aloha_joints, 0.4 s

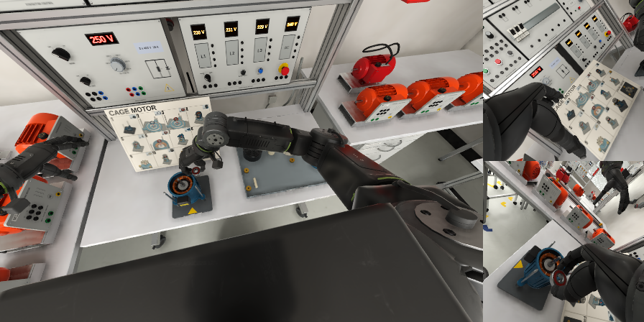R joints 54 19 -72 107 63 -67 -7, 392 90 230, -1 -1 -100, 7 100 -1, 26, tips 12 19 104, 20 57 105, 5 58 105, -8 34 48, -18 34 44. L joints -27 51 39 123 84 -54 -22, 430 382 337, 38 -18 -91, -82 38 -42, 81, tips 13 10 103, 18 -89 104, 3 -90 105, -11 -90 102, -24 -88 86. Torso joints 797. Base. Camera 118 -12 720, 49 -10 -87, -20 -98 0
[-0.463, 0.896, 0.686, 2.145, 1.466, -0.944, -0.382, 1.00, 0.013, 0.010, 0.103, 0.018, -0.089, 0.104, 0.003, -0.090, 0.105, -0.011, -0.090, 0.102, -0.024, -0.088, 0.086, 0.941, 0.333, -1.260, 1.868, 1.099, -1.162, -0.129, 0.32, 0.012, 0.019, 0.104, 0.020, 0.057, 0.105, 0.005, 0.058, 0.105, -0.008, 0.034, 0.048, -0.018, 0.034, 0.044, 0.797, 0.000, 0.000, 0.000]

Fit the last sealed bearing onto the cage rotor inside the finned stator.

[-0.464, 0.895, 0.686, 2.149, 1.464, -0.943, -0.380, 1.00, 0.013, 0.010, 0.103, 0.018, -0.089, 0.104, 0.003, -0.089, 0.105, -0.011, -0.090, 0.102, -0.024, -0.088, 0.086, 1.034, 0.104, -1.352, 1.576, 1.277, -1.108, -0.408, 0.14, 0.013, 0.030, 0.102, 0.019, 0.052, 0.104, 0.005, 0.051, 0.103, -0.008, 0.035, 0.047, -0.018, 0.034, 0.044, 0.797, 0.000, 0.000, 0.000]
